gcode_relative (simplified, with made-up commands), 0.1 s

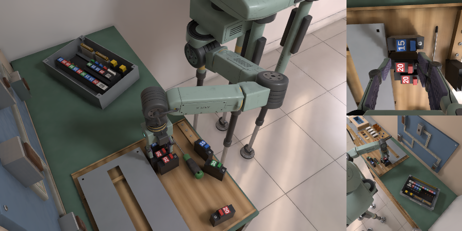R 578 243 90, 0 0 -100, -100 7 0, 54. Base. Camera 792 680 923, -32 -51 -80, -84 54 -1

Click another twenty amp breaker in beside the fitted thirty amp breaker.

G4 P0
